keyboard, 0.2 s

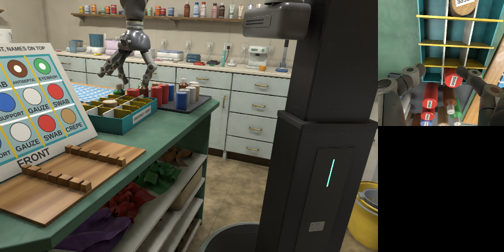R -193 169 997, 0 100 0, -97 0 25, 57, tips 0 -41 176, 30 123 158, 0 39 178, -30 125 157. Base. Camera 1109, 2 33 95, 100 -5 0

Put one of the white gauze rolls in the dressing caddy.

> d26 r1 w42
